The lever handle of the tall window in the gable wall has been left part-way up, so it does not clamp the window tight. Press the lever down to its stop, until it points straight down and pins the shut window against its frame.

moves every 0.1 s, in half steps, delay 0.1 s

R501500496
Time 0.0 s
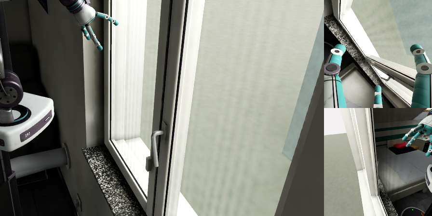C530 R455611563554580526576467444119t500431623i559534623m441534623e374576523

R506512481500504498500
R514532460501512494500
R520550437502518490500
R523562421500522488500
R524568413501524486500
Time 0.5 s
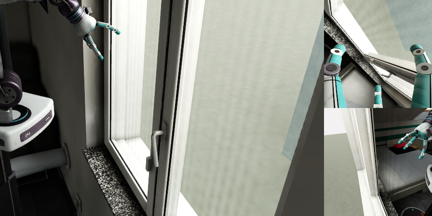C530 R458618554561577522568464437119t500431623i559534623m441534623e371577522

R525572411499526486500
R527574409499526486500
R529574410497526485500
R529574410496524487500
R529574410494524489500
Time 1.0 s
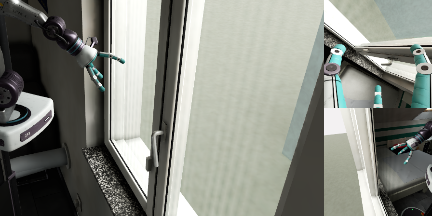C530 R465637534573568506547456424119t500431623i559534623m441534623e371577525

R527576407494524491500
R527576409495522493500
R527578411494522497500
R526578413494520499500
R530580416494518501500
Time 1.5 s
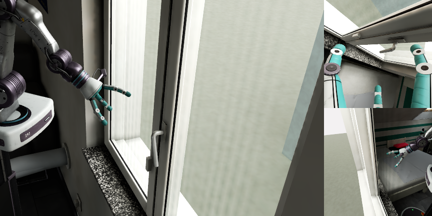C530 R473657513577563489529450419119t500431623i559534623m441534623e391577525

R533580419494516501500
R535580423494514501500
R536580427494510501500
R532572437496508501500
R526560450496506501500
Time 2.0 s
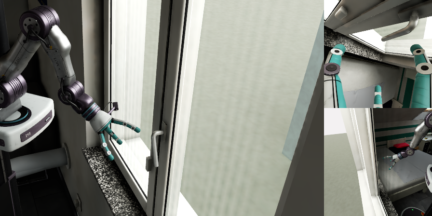C530 R482677495574563477520446418119t500431623i559534623m441534623e418587515

R514538466498504500500
R505518483
hold
hold
hold
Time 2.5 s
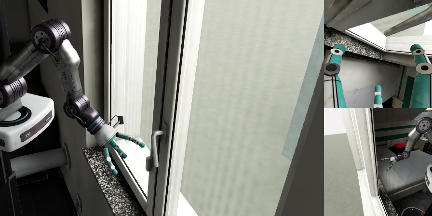C530 R486684489573563474518445418119t500431623i559534623m441534623e427595510

hold
R496498497500500500500
R495498495
hold
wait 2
R518516491
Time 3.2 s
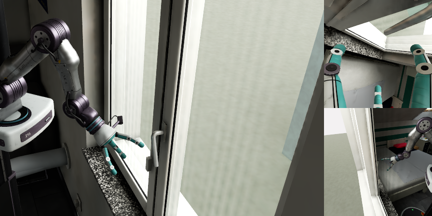C530 R485684489573563474518445419119t500431623i559534623m441534623e427594509

R538532483
R546540474500502500500
R542540469
R538538468500504500500
R535534474
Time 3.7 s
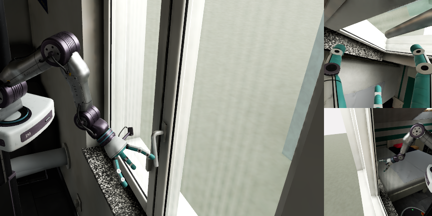C530 R496693484572563473518445418119t500431623i559534623m441534623e434603506

R532528492500498498500
R526522511500494498500
R514516523500494500500
R501512527500494500500
R491514527500494500500
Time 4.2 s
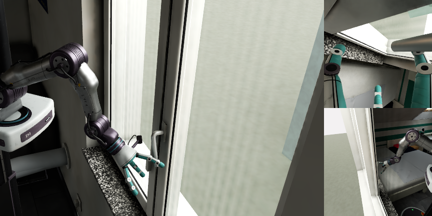C530 R503699485573563475520445419119t500431623i559534623m441534623e440611505

R485514526500494500500
R483514525
R483514527500494500500
R482510529498494500500
R485508528498494500500i498499501
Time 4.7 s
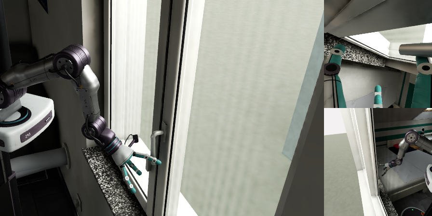C530 R500703491574563478523446419119t500431623i561535622m441534623e442612508

R488504522498494500500i497498501
R489500516
Ri498499501
R492500511i498499501
hold
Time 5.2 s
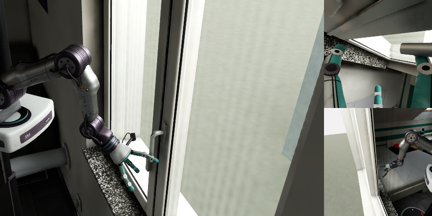C530 R498703494575563480523447419119t500431623i560535623m441534623e442612509

hold
R484500487494500501500
R474500463492506501500
R458498443494514499500i499500501
R439502432498518500500i501500500
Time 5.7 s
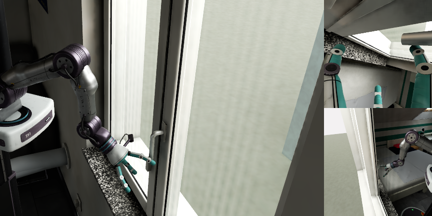C530 R495703491574563476521446419119t500431623i558534624m441534623e441612508

R423502435498518500500
R414502450498518500500
R420498469500514500500
R436496484500510500500
R463498493500506500500
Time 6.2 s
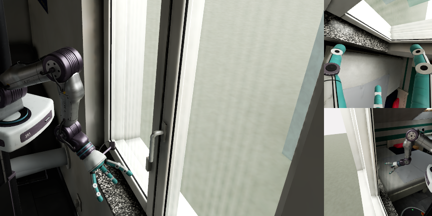C530 R476704479569563465508445417119t500431623i559534624m441534623e437611498

R485500495
hold
hold
hold
hold
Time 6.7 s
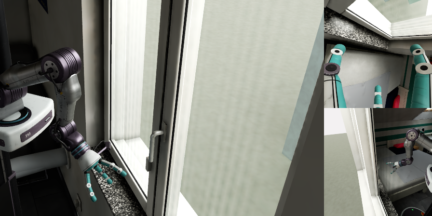C530 R473704478569563464507445417119t500431623i559534624m441534623e436611497

hold
hold
hold
hold
hold
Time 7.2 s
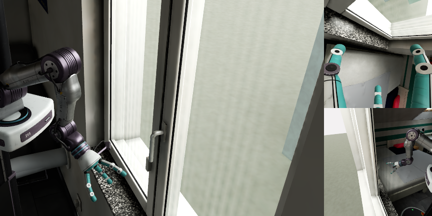C530 R473703478569563464507445417119t500431623i559534624m441534623e436611497

hold
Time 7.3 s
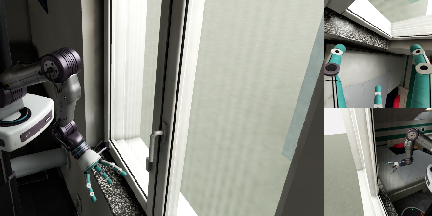C530 R473703478569563464507445417119t500431623i559534624m441534623e436611497

hold
hold
hold
hold
hold
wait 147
done
